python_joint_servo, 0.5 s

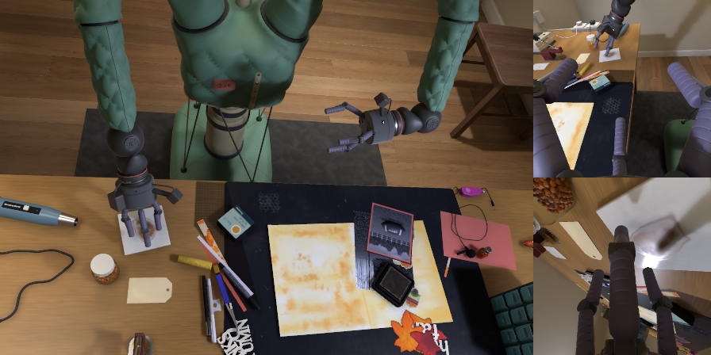R joints 14 29 35 82 39 -1 16, 655 -237 42, 55 15 -82, -79 -21 -57, 61. L joints 33 26 19 100 56 79 50, 471 189 224, 16 -98 -15, -91 -21 35, 102. Torso joints 170. Camera 1033 -135 1018, -48 18 -86, 6 98 17
right.servo_j([0.237, 0.508, 0.611, 1.423, 0.685, -0.009, 0.281])
right.gripper.move(0.061)
left.servo_j([0.570, 0.451, 0.326, 1.743, 0.984, 1.375, 0.879])
left.gripper.move(0.102)
torso.move(0.170)

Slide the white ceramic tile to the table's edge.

right.servo_j([0.250, 0.479, 0.747, 1.307, 0.676, 0.003, 0.279])
